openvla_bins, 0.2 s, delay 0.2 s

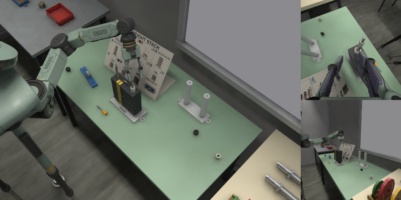R -74 -119 1481, 15 90 40, -96 23 -15, 44. Base. Camera 1418, -1 -57 -82

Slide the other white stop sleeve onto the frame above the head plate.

164 148 118 127 112 100 93 128 128 128
